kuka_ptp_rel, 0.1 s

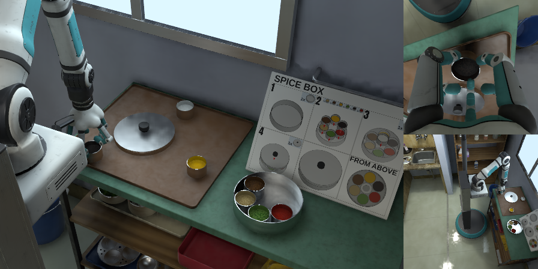R joints -17 49 120 0 11 1, 452 122 48, 0 0 -100, 96 28 0, 50, tips 0 -43 147, 29 -9 147, 16 22 108, -17 23 147, -26 -8 108. Torso joints 861. Base. Camera -487 -674 1101, 69 31 -65, 41 -91 0

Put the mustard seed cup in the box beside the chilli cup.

PTP_REL {A1 0.00, A2 -1.25, A3 0.61, A4 0.00, A5 0.63, A6 0.00}
GRIP(35.5)
